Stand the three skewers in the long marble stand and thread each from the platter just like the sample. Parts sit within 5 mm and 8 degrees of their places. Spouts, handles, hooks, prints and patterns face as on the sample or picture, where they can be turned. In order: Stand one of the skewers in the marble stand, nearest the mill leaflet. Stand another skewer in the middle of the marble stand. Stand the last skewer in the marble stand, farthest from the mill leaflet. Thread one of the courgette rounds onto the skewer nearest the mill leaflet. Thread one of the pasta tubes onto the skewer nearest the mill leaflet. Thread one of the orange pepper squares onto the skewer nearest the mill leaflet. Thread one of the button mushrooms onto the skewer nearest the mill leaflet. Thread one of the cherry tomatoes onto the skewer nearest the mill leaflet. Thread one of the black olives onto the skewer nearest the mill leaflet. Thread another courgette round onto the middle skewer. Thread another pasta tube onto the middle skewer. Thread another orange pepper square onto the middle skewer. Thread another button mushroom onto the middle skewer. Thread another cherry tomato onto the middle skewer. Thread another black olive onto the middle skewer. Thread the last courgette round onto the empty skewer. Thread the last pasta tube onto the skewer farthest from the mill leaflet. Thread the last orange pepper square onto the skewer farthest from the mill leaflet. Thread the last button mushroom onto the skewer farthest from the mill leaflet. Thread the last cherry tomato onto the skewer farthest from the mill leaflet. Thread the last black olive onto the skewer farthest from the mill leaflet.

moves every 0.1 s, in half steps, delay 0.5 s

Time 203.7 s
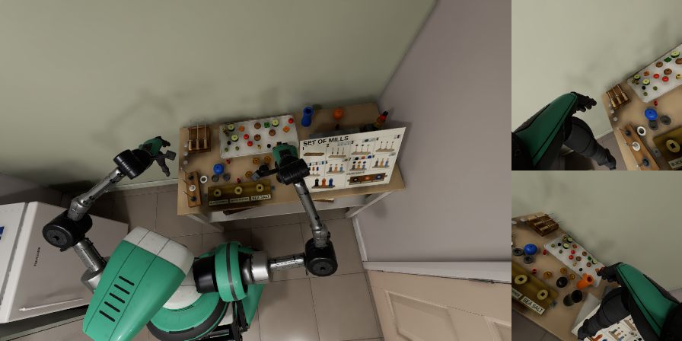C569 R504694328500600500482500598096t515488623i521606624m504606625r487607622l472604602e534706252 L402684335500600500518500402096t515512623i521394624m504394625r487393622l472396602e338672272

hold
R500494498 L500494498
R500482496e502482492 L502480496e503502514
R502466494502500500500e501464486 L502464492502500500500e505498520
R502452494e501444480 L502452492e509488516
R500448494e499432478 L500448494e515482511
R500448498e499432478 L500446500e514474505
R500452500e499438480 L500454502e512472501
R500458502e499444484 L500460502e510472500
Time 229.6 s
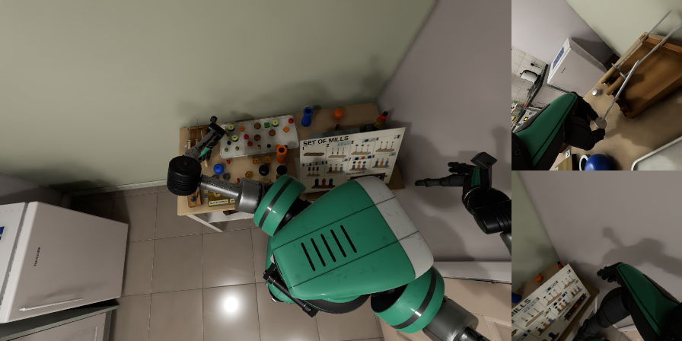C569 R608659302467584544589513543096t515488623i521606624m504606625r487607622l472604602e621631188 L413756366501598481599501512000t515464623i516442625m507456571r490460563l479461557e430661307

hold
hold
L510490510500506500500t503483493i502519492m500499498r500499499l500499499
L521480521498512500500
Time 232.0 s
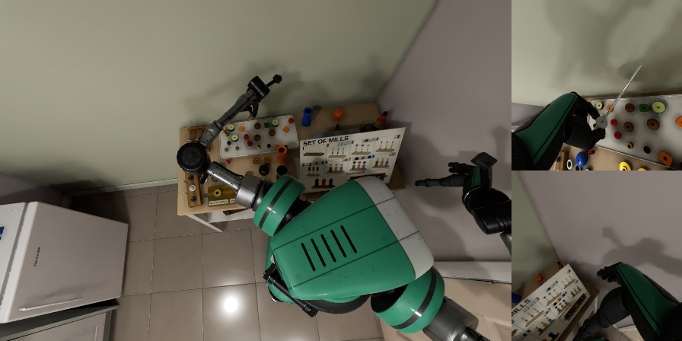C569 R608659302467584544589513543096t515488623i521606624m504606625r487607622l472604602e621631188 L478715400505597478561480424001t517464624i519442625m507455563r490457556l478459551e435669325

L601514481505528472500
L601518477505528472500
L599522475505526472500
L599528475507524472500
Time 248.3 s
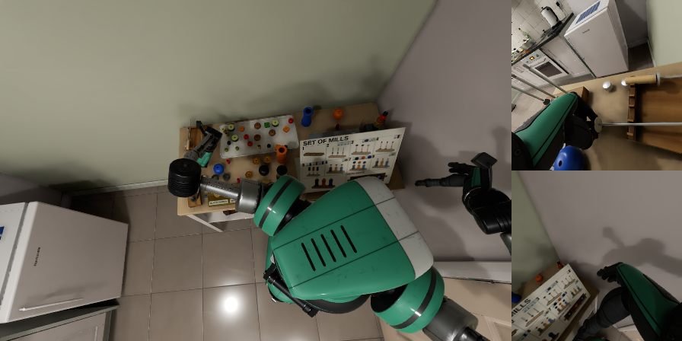C569 R608659302467584544589513543096t515488623i521606624m504606625r487607622l472604602e621632189 L410763365498600509579496561000t505458620i518453622m506455562r490457556l478458551e429665308

Lm500500502r500500502
L500498500496506500500m500500502r500500502
L500498502492512498500m500500502r500500502l501500501
L500498504488518497500m500500502
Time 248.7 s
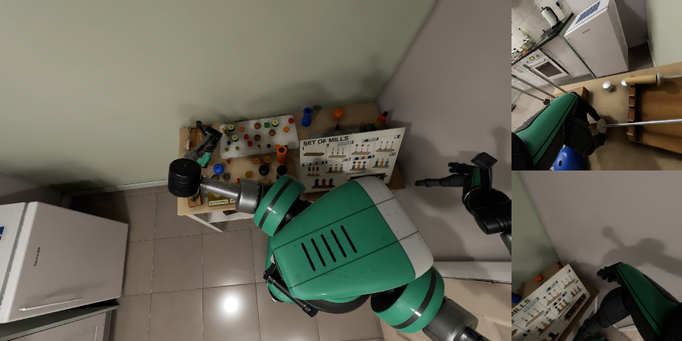C569 R608659302467584544589513543096t515488623i521606624m504606625r487607622l472604602e621632189 L410763365498600509579496561014t513474624i515433625m506456570r490459562l478460556e430665308

L498496504484524495500l501500501
L498496504482526495500e500506506
L500496506482526495500
L502496506482526495500
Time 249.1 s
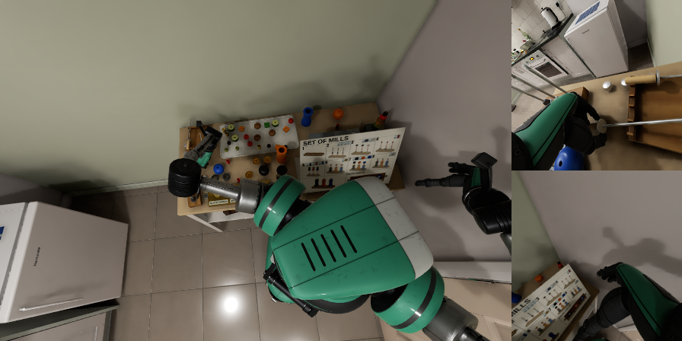C569 R608659302467584544589513543096t515488623i521606624m504606625r487607622l472604602e621632189 L410763365499600507581497559015t514474624i515432625m506456572r490459564l478460558e430665309

L500496504480528495500
L500498504480528495500
L500498504482526495500
L500496504486520497500
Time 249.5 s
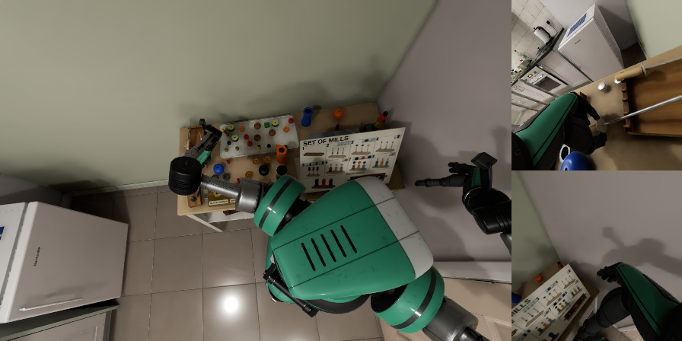C569 R608659302467584544589513543096t515488623i521606624m504606625r487607622l472604602e621632189 L410762365502600496588500547015t514474624i515432625m506457574r490459566l479460559e430665310

L500498502490514498500
L500498500496508498500
hold
L500500500500500500500
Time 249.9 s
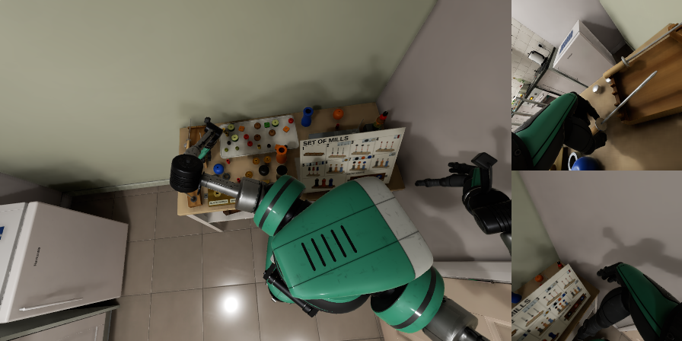C569 R608659302467584544589513543096t515488623i521606624m504606625r487607622l472604602e621632189 L410762366504598481596501529015t514474624i515432625m506457574r490459566l479460559e430666312

L502500500
hold
hold
hold
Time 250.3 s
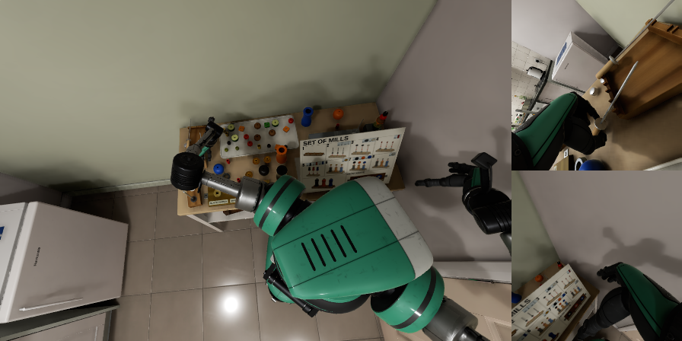C569 R608659302467584544589513543096t515488623i521606624m504606625r487607622l472604602e621632189 L410761366504596473598501517015t514474624i515432625m506457574r490459566l479460559e431666314

Lt501496500i500503500
L500500500498498500500
Lt501496500i500503500
Lt500496500i500503500
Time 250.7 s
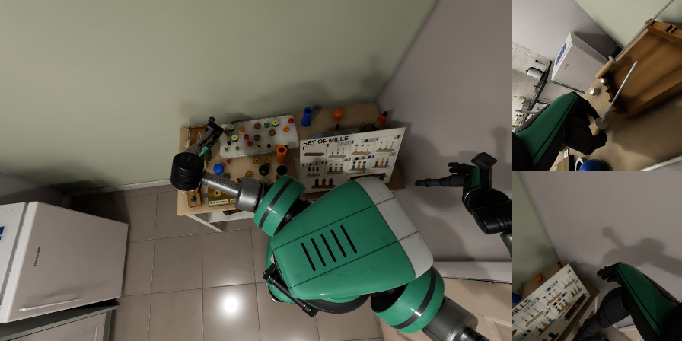C569 R608659302467584544589513543096t515488623i521606624m504606625r487607622l472604602e621632189 L410761366504596473599501517015t514474624i515432625m506457574r490459566l479460559e431666314

L500498500i500503500
Lt500497500i500503500
Lt500497500i500504500
L500498500t500497500
L500488500506500500500t499496500i500504500
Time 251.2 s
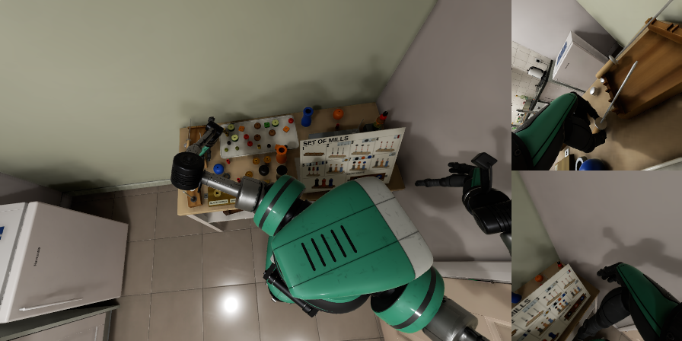C569 R608659302467584544589513543096t515488623i521606624m504606625r487607622l472604602e621632189 L410761366504596472598501518009t515470624i515435625m506457574r490459566l479460559e431666314

L500476498512500501500t499500500i500501500
L500468498514500503500t501496498i501505498m500500499
L502470498512500501500t501492497i501509497m500500497r500500497l500500497
L502482498t502489497i502510497
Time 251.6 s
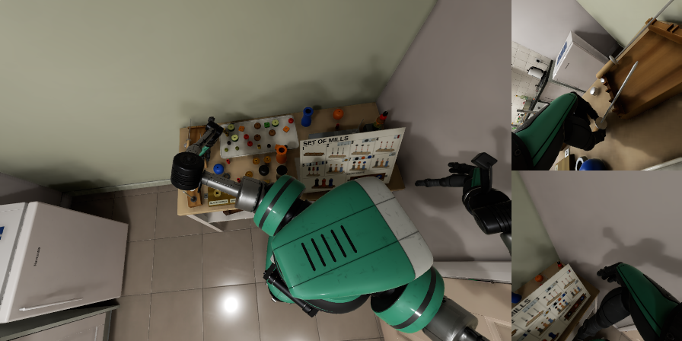C569 R608659302467584544589513543096t515488623i521606624m504606625r487607622l472604602e621632189 L410761366504596472598501518004t515467624i515439625m506456574r490459566l479460559e431666314

L500494500502500500500t501490497m500500497r500500497
Lt501490497m500500497r500500497l501499498
Li501510497m500500497l501499498
Lm500500497r500500497l501499498
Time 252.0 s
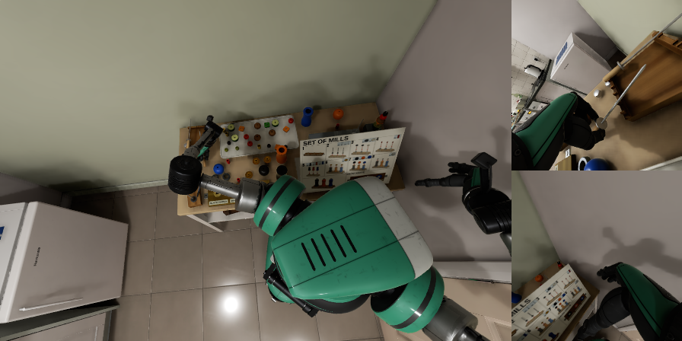C569 R608659302467584544589513543096t515488623i521606624m504606625r487607622l472604602e621632189 L410756366503598480598501518002t515466624i516441625m506456573r490459566l479460559e430663310

Lm500500497r500500497l500500498
hold
Lm500500497r500499497l500500498
hold
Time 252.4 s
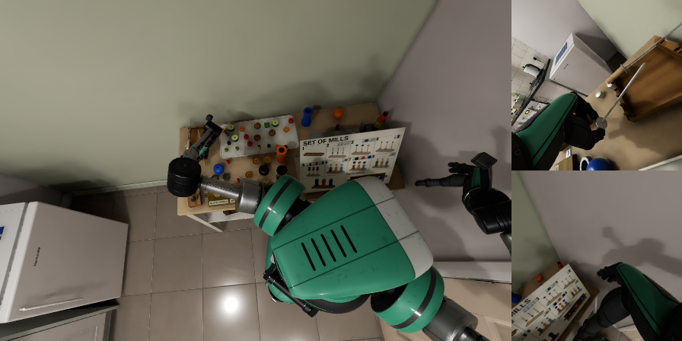C569 R608659302467584544589513543096t515488623i521606624m504606625r487607622l472604602e621632189 L410755366503598482598501518001t515465624i516441625m507456569r490459561l479460555e430662308

hold
L506488506502504498500m500499498r499499499l500499499
L515474515502508496500
L529452529502514492500
L542434540503520488500
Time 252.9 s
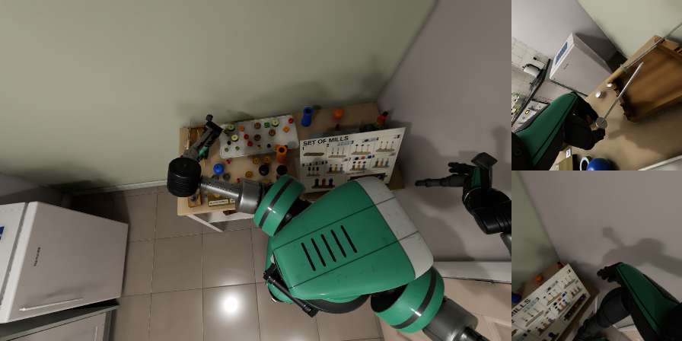C569 R608659302467584544589513543096t515488623i521606624m504606625r487607622l472604602e621632189 L410755366503598482598501518001t515465624i516441625m507456565r490459557l479459552e430662308

L548422546505524484500e497498482
L552418548505526484500e495502486
L556416547505528482500
L560418547505528482500
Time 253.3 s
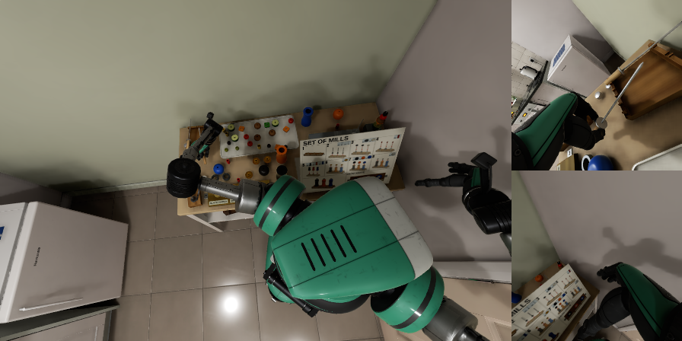C569 R608659302467584544589513543096t515488623i521606624m504606625r487607622l472604602e621632189 L413751368504598482599498514002t515465624i516441625m507455563r490458556l478458551e430661307

L564422543505530482500
L570424541507530480500
L574428537507530480500
L573434531507530480500
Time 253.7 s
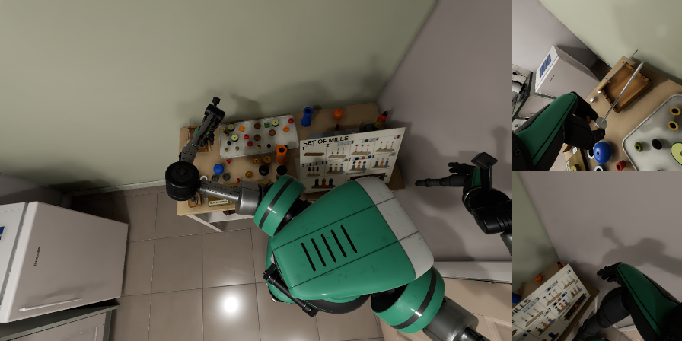C569 R608658302467584544589513543096t515488623i521606624m504606625r487607622l472604602e621631188 L425732380513598485599485493002t515465624i516441625m507455563r490458556l478458551e430660303

L577440527507532478500
L579446522507532478500
L581452518507530480500
L583458512507530480500
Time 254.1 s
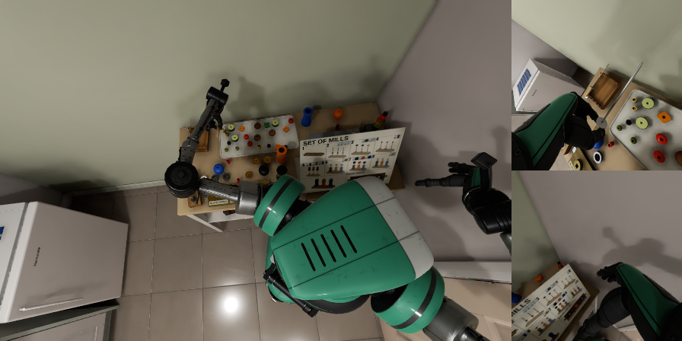C569 R608659302467584544589513543096t515488623i521606624m504606625r487607622l472604602e621631189 L438718388522596485593474474002t515465624i516441625m507455563r490458556l478458551e430661305

L586466508509530478500
L588474504509530478500
L590482500509530478500
L592490496509530478500e501524518
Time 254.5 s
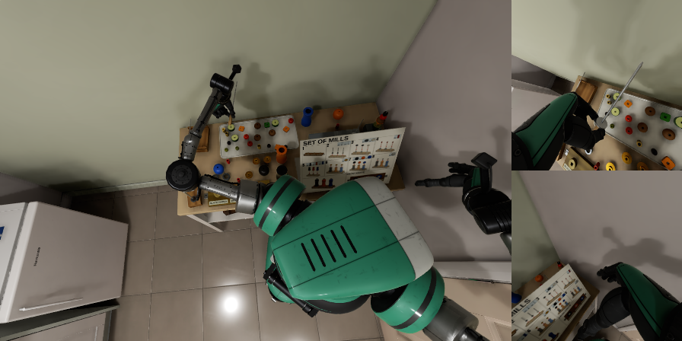C569 R608659302467584544589513543096t515488623i521606624m504606625r487607622l472604602e621631188 L455706393533593483580463452002t515465624i516441625m507455563r490458556l478458551e430664309

L592498492509530478500
L594506490511530477500
L596514488511528477500
L597520484511528477500
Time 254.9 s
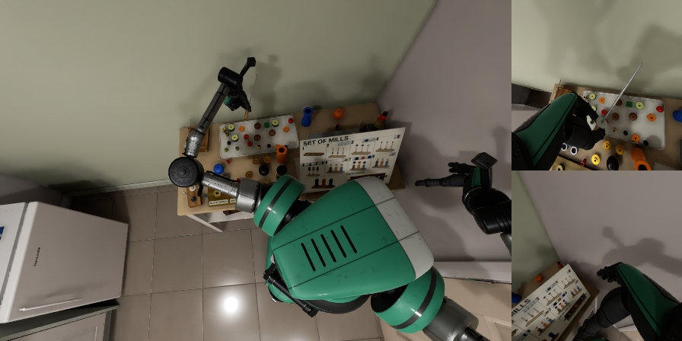C569 R608659302467584544589513543096t515488623i521606624m504606625r487607622l472604602e621631188 L474699395543588480561456434002t515465624i516441625m507455563r490458556l478458551e430667314

L599528483513528477500
L597536484513528475500
L597544486513526475500
L597550486515524475500
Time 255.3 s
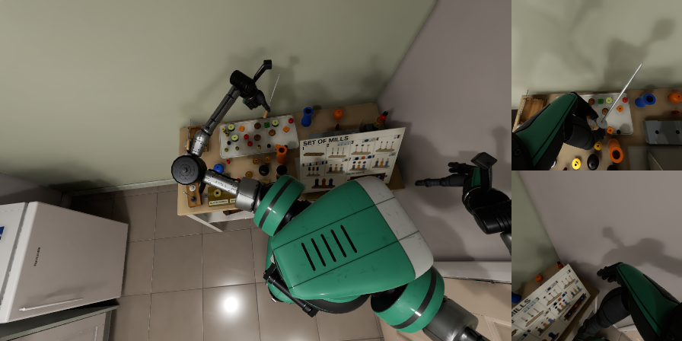C569 R608659302467584544589513543096t515488623i521606624m504606625r487607622l472604602e621632189 L494699393551582476537454419002t515465624i516441625m507455563r490458556l478458551e431672317

L596556488517524477500
L594560492519524477500
L592564496519522477500
L588568500519522477500
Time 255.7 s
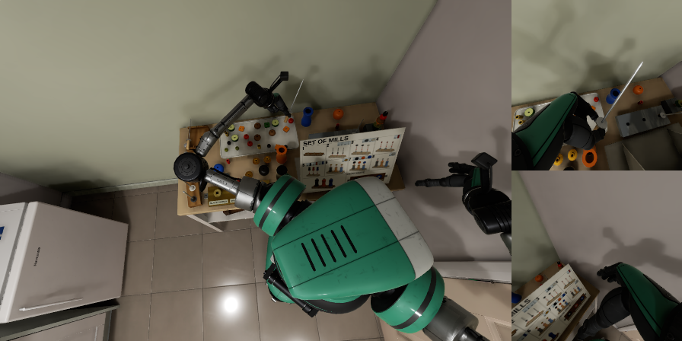C569 R608659302467584544589513543096t515488623i521606624m504606625r487607622l472604602e621631189 L516705390559575472511457410002t515465624i516441625m507455563r490458556l478458551e431674320

L586570504521522477500
L583572510523520477500
L579572514523518477500
L571566515523516479500
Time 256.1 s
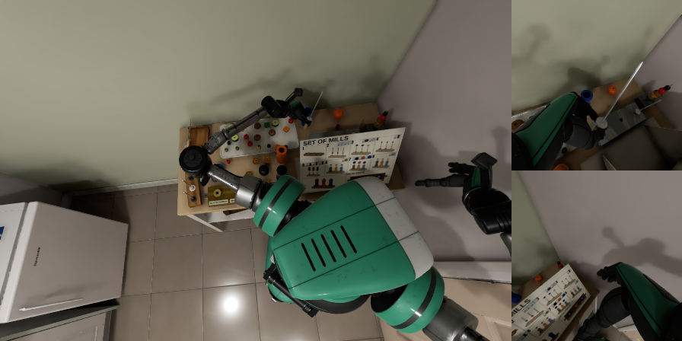C569 R608659302467584544589513543096t515488623i521606624m504606625r487607622l472604602e621631189 L537717388566569469488469406002t515465624i516441625m507455563r490458556l478458551e434676326

L551552514517510485500
L531534511512506491500
L512518507
hold
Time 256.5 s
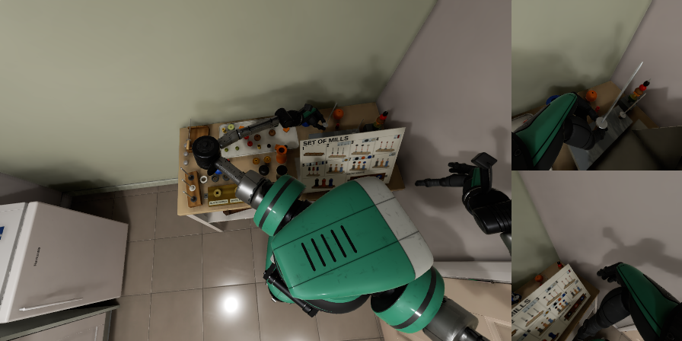C569 R608659302467584544590513543096t515488623i521606624m504606625r487607622l472604602e621631189 L555731389571563468469487406002t515465624i516441625m507455563r490458556l478458551e440682337

hold
hold
hold
L500500500
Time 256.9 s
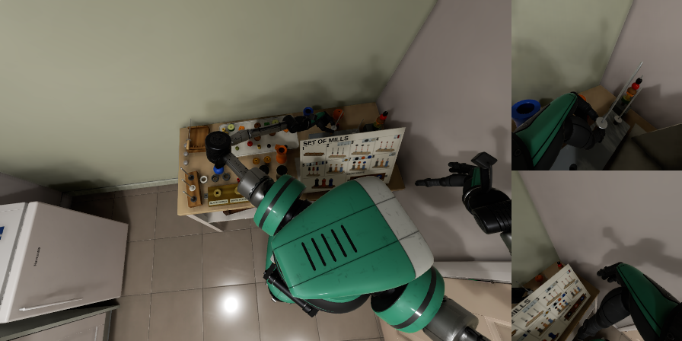C569 R608659302467584544589513543096t515488623i521606624m504606625r487607622l472604602e621632189 L566740391574559469461501408002t515465624i516441625m507455563r490458556l478458551e448690346

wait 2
L514510491
L525522485
L531530483
L529528487
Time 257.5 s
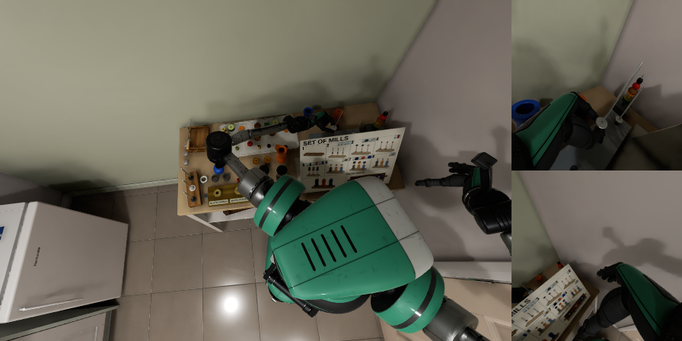C569 R608659302467584544589513543096t515488623i521606624m504606625r487607622l472604602e621632189 L565741392574559469461501408002t515465624i516441625m507455563r490458556l478458551e448690346

L518522491
L504518496
L498516500
L500516500
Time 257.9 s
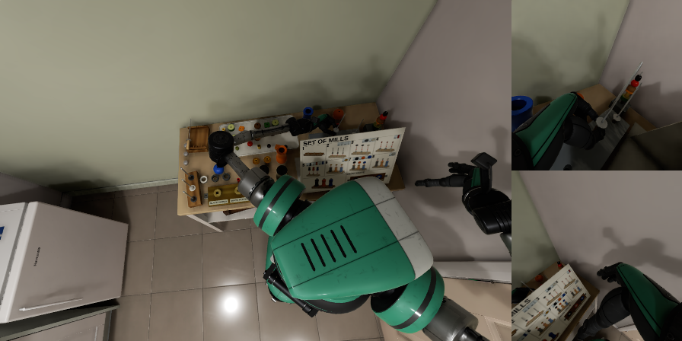C569 R608659302467584544589513543096t515488623i521606624m504606625r487607622l472604602e621632189 L569744390574559469461501408002t515465624i516441625m507455563r490458556l478458551e450692347

L500512500
hold
hold
hold
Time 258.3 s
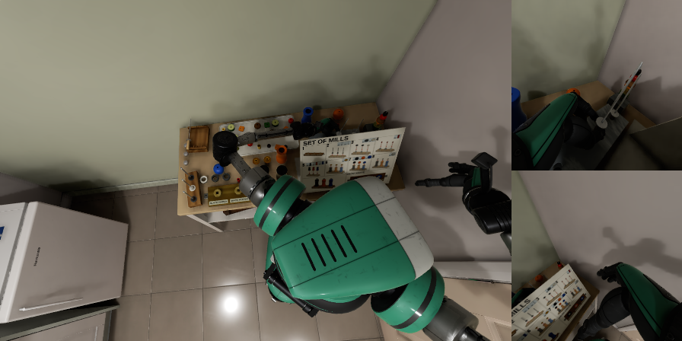C569 R608659302467584544589513543096t515488623i521606624m504606625r487607622l472604602e621632189 L572749388574559469461501408002t515465624i516441625m507455563r490458556l478458551e453696349

Lt502491497i502510496r500499499
hold
L498504500t502494498i501507497
L498510500t501495499i500506498
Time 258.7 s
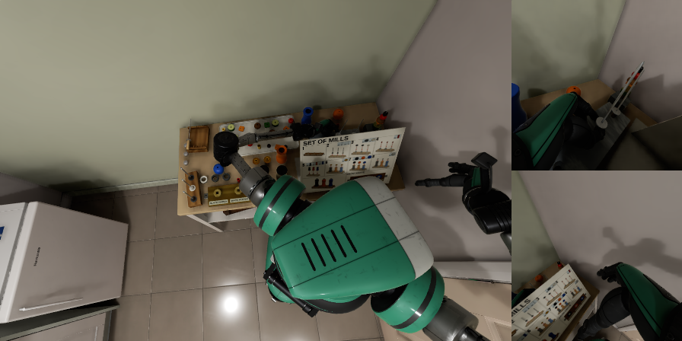C569 R608659302467584544589513543096t515488623i521606624m504606625r487607622l472604602e621632189 L572751388574559469461501408002t515465624i516441625m507455563r490458556l478458551e453696349

L498516500i501505499m500500501r500500501
L498520500500500502500t501496499i501504499l500500501
L498520500502500506500m500501502r500500502
L500514500504500508500i500504499m500501502r500501502l501501502
L500508500502500506500t500497499m500501502
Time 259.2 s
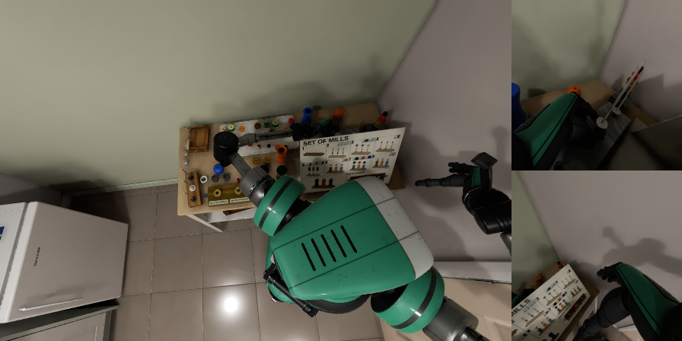C569 R608659302467584544589513543096t515488623i521606624m504606625r487607622l472604602e621632189 L572752388574559469461501408002t516465624i516441625m507455563r490457556l478458551e453696349

Li500503499m500500502r500501502
Ll500500501
Lm500500502
Li500503499m500500501l500500501
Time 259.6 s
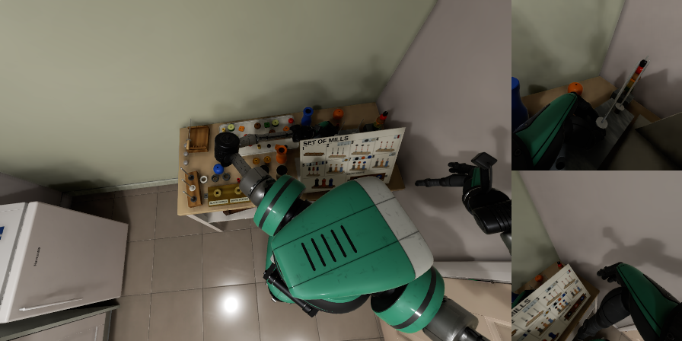C569 R608659302467584544589513543096t515488623i521606624m504606625r487607622l472604602e621632189 L571756388572562470461501408002t516466624i516441625m507456565r490458558l478459552e454698349

L500500500500500500500t500499500i500501500m500500499
L500498498t500501500i500499500m500500499l500500499
L500498498t500502500i500499500r500500499l500500499
L498498500t500502500i500498500
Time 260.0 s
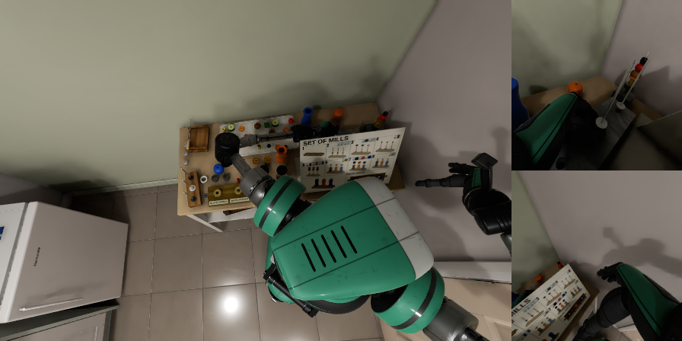C569 R608659302467584544589513543096t515488623i521606624m504606625r487607622l472604602e621631188 L571756388571563470461501408002t516466624i516440625m507456566r490459559l479459553e454698349

L488492505t500503500i500497500
L474486511t500506500i500494500m500500501r500500501l500500501
L463468516t500510500i500490500m500501503r500501503
L455450518i499492500m500502504r500502503l500501502
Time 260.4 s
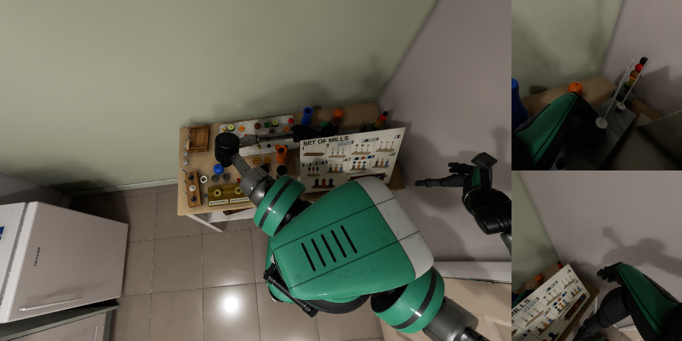C569 R608659302467584544589513543096t515488623i521606624m504606625r487607622l472604602e621632189 L571756388571564471461501408004t516467624i516440625m507456566r490459560l479460553e454698349

L450436496490496504500t499505500m499500506r500502503l501502503
L445432472476492509500r500500502l501502503
L436436465470488511500i500499500r500500502l501501503
L429442469471484513500t500501500m500499502r500500502l500500502e451462440
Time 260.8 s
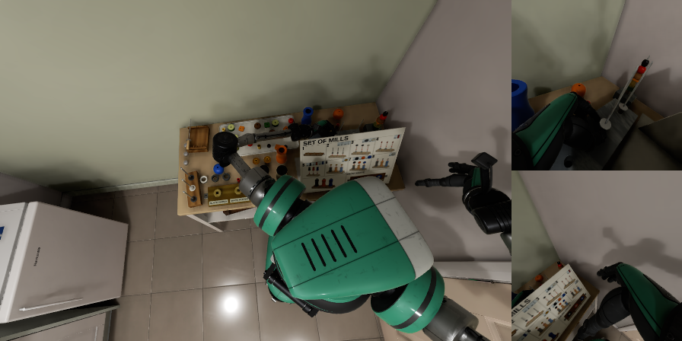C569 R608659302467584544589513543096t515488623i521606624m504606625r487607622l472604602e621632189 L568754390571563471461501408011t516471624i516435625m507456567r490459559l479460553e452696349

L419452482473482517500m500500501r500500502e459472440
L410458494475480519500m500500501l500500501
L404464504477478521500r500499501
L400472513479478523500r500499501l500499501
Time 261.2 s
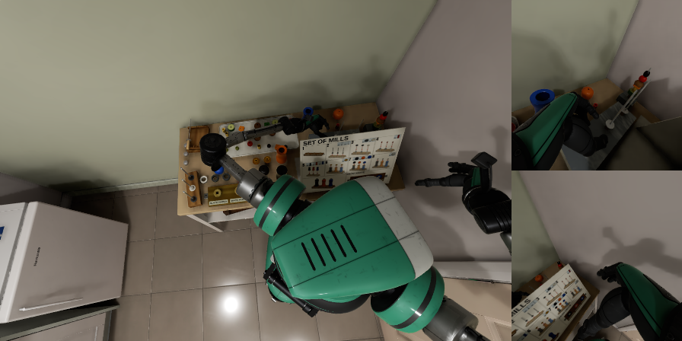C569 R608659302467584544589513543096t515488623i521606624m504606625r487607622l472604602e621632189 L556740388571563467466490407020t515478624i515428625m506457573r490461563l479462557e444687342

L397476519483476523500
L395480523485474525500
L393486527487472525500e488488464
L393490527489472525500
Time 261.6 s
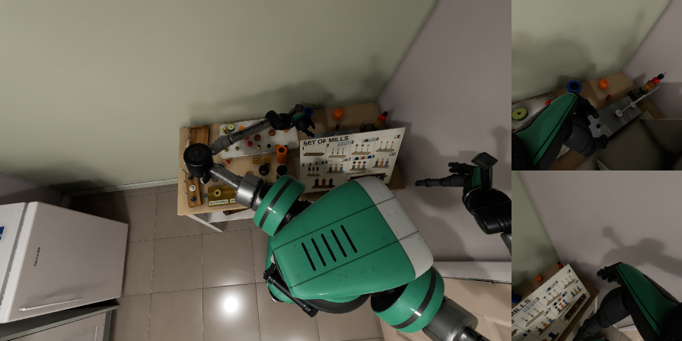C569 R608658302467584544589513543096t515488623i521606624m504606625r487607622l472604602e621632189 L536730385568565466485467407021t515479624i515427625m506457574r490460565l479462558e433678325

L393494527491472524500
L393498525491472524500
L395498523493472524500
L393500521493470524500
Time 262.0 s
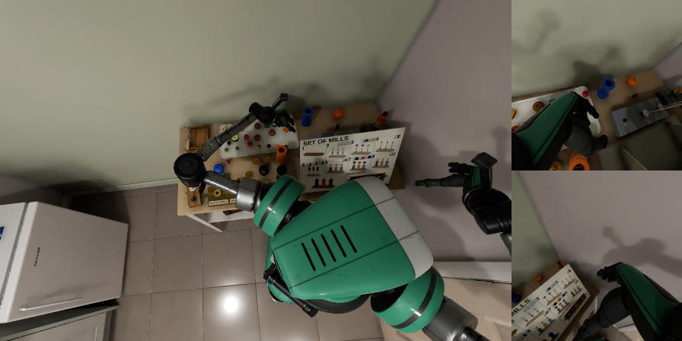C569 R608659302467584544589513543096t515488623i521606624m504606625r487607622l472604602e621632189 L513726389562572470508456411021t515479624i515427625m506457574r490460566l479461559e430674316

L395502519495470522500
L395504517495470522500e499488486
L394504513495470522500e500490490
L396506511495470522500
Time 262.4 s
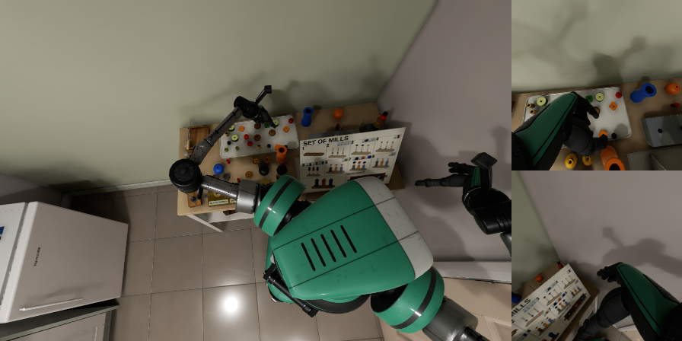C569 R608659302467584544589513543096t515488623i521606624m504606625r487607622l472604602e621632189 L493725393556579477530454417021t515479624i515427625m506457574r490460566l479461559e429671312

L398508507495470522500
L398508505495470522500
L398508501497470522500
L398510499497470522500
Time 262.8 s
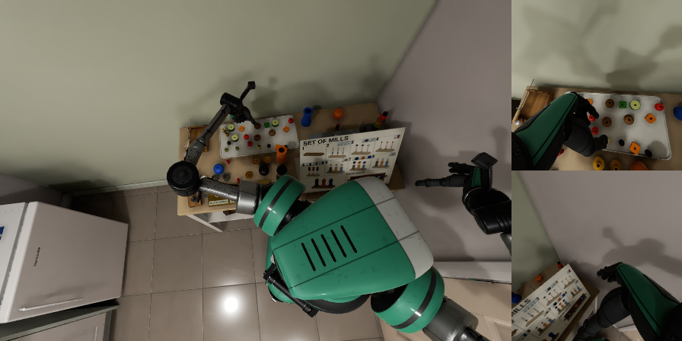C569 R608659302467584544589513543096t515488623i521606624m504606625r487607622l472604602e621632188 L467726397546588485558458430021t515479624i515427625m506457574r490460566l479461559e429667307

L398510495497468522500
L400510493497468522500
L399510489497470522500
L399512487495470522500
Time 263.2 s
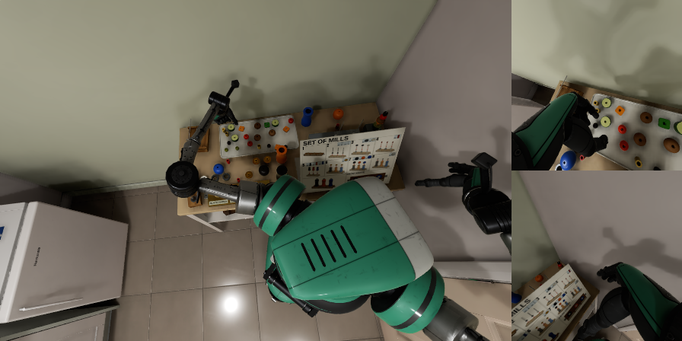C569 R608659302467584544589513543096t515488623i521606624m504606625r487607622l472604602e621631188 L448727398536593490575465444021t515479624i515427625m506457574r490460566l479461559e429664306

L399512485497468520500
L401514482497468520500
L401514478497468520500
L405520476497470520500
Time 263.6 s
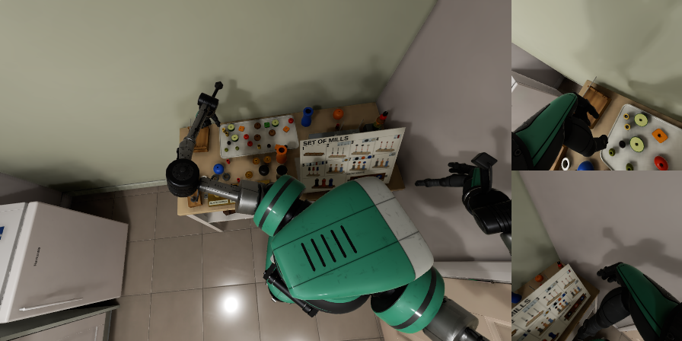C569 R608659302467584544589513543096t515488623i521606624m504606625r487607622l472604602e621631188 L425730397522597495591477464021t515479624i515427625m506457574r490460566l479461559e430661306

L427540479497478516500
L455560486499486512500
L480558493
L494542496
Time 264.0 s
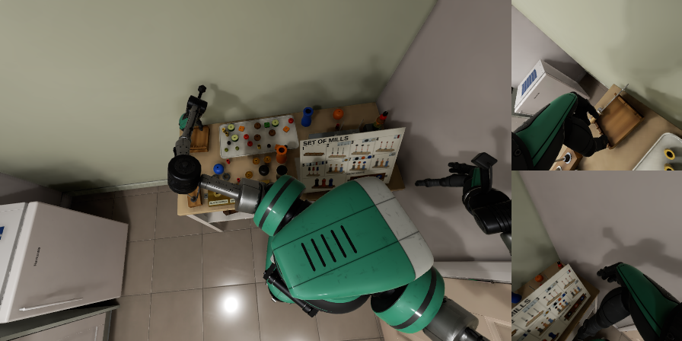C569 R608659302467584544589513543096t515488623i521606624m504606625r487607622l472604602e621631188 L401733393507600496599492490021t515479624i515427625m506457574r490460566l479461559e431660310

L502522498
hold
hold
hold
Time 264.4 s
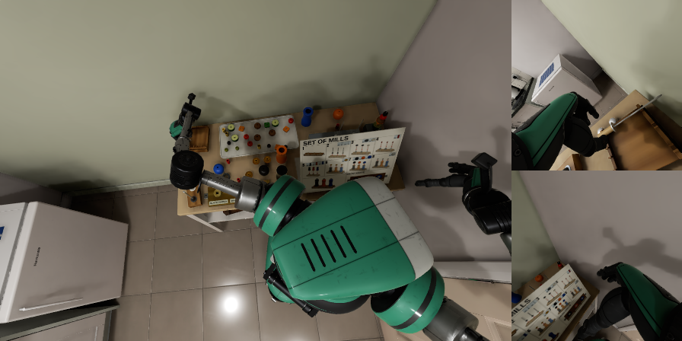C569 R608659302467584544589513543096t515488623i521606624m504606625r487607622l472604602e621631188 L389742389500600494600500501021t515479624i515427625m506457574r490460566l479461559e432662314

hold
hold
hold
L500506500t500496500i500504500
L500516498
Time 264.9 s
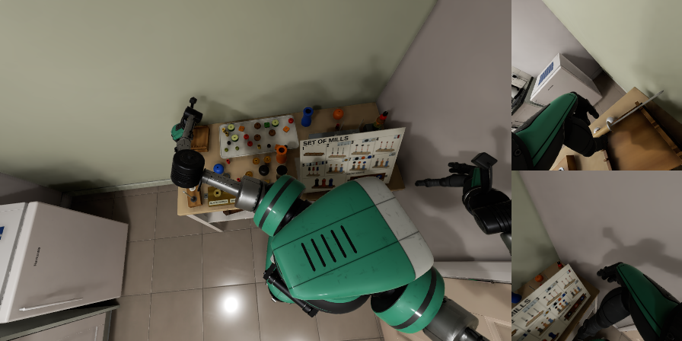C569 R608659302467584544589513543096t515488623i521606624m504606625r487607622l472604602e621631188 L389746389499600495600501501021t515479624i515427625m506457574r490460566l479461559e432664315

L500526498t500496500i500504500e498514502
L500532498500498500500t500496500i500504500
L500530498t500499500i500501500
L500520498502500500500t500495499i500505499m500500499r500500499l500500499
L500510498t500501500i499500500m500499500r499500500l500500501
Lt500497499i500504499m500500499l501500500
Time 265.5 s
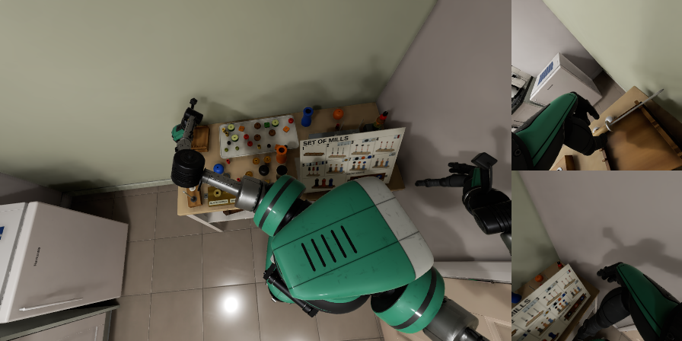C569 R608659302467584544589513543096t515488623i521606624m504606625r487607622l472604602e621631188 L389748389499600495600501502017t515475624i515430625m506457574r490460566l479461559e432664316

Lt500501501i500500501m500500501r500500501l500500501
Lt500499500i500502500r501500500
Lt500501501i500500501
Lt500496500i500505500
